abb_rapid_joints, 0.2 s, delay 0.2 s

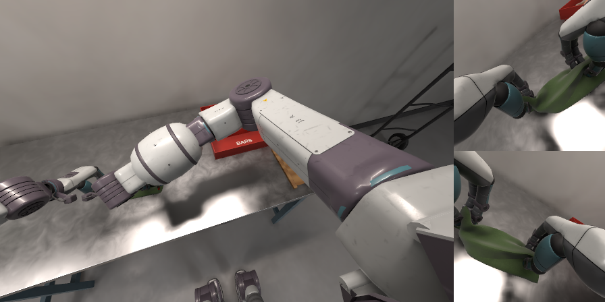R joints 93 1 -109 103 35 -93 119, 530 238 39, 4 0 -100, 99 -13 4, 20, tips 21 38 153, 30 78 154, 6 77 154. L joints 74 84 -89 119 41 -33 49, 541 409 45, -1 -4 -100, -98 19 1, 0, tips 14 -52 151, 32 -63 153, 5 -71 155. Torso joints 511. Base. Head -14 54. Camera 164 -18 672, 56 -14 -81, -25 -97 0
T_ROB_R: MoveAbsJ [92.8,0.6,-109.4,103.3,34.5,-93.5,119.0], vmax, fine, tool0;
T_ROB_R: g_MoveTo 19.6;
T_ROB_R: Set_thumb [21.2,37.7,153.3];
T_ROB_R: Set_index [30.0,78.1,154.0];
T_ROB_R: Set_middle [5.7,77.2,154.1];
T_ROB_L: MoveAbsJ [74.1,84.4,-88.7,119.4,41.1,-32.7,49.3], vmax, fine, tool0;
T_ROB_L: g_MoveTo 0.0;
T_ROB_L: Set_thumb [14.3,-52.3,151.1];
T_ROB_L: Set_index [32.4,-62.7,153.1];
T_ROB_L: Set_middle [4.9,-70.7,155.1];
Set_torso [511.0];
Set_base [0.0,0.0,0.0];
Set_head [-14.3,54.5];

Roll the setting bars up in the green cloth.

T_ROB_R: MoveAbsJ [93.0,0.6,-109.1,103.7,34.7,-93.9,119.0], vmax, fine, tool0;
T_ROB_R: g_MoveTo 20.2;
T_ROB_R: Set_thumb [21.3,36.7,153.3];
T_ROB_R: Set_index [30.0,79.7,154.5];
T_ROB_R: Set_middle [5.7,78.6,154.6];
T_ROB_L: MoveAbsJ [74.1,84.3,-88.7,119.3,41.0,-32.8,49.4], vmax, fine, tool0;
T_ROB_L: Set_thumb [25.1,-79.8,138.9];
T_ROB_L: Set_index [28.8,-46.4,145.6];
T_ROB_L: Set_middle [6.3,-58.1,149.1];
Set_base [0.0,0.1,0.0];
Set_head [-14.2,54.5];
